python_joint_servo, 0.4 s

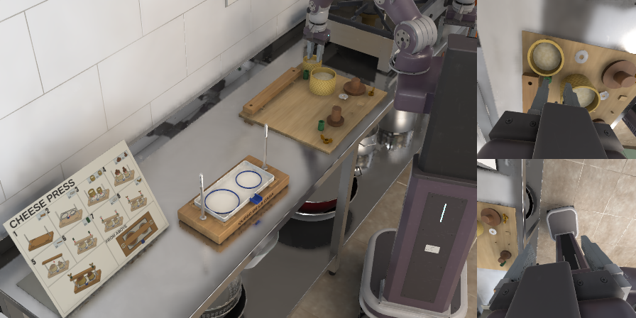R joints -47 7 18 114 0 40 47, 284 47 299, 0 0 -100, 0 -100 0, 94. L joints 48 55 13 77 0 34 -68, 380 537 109, -1 0 -100, -35 -94 0, 31. Torso joints 821. Base. Camera -1753 273 1361, 74 20 -64, 26 -96 0
right.servo_j([-0.818, 0.128, 0.321, 1.987, -0.001, 0.707, 0.820])
right.gripper.move(0.094)
left.servo_j([0.829, 0.959, 0.234, 1.352, -0.006, 0.600, -1.186])
left.gripper.move(0.031)
torso.move(0.821)
base.move(0.000, 0.000, 0.000)

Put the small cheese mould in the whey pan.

right.servo_j([-0.828, 0.122, 0.322, 1.992, -0.005, 0.705, 0.833])
left.servo_j([0.836, 0.953, 0.237, 1.359, -0.001, 0.595, -1.197])
base.move(0.038, -0.014, 0.000)
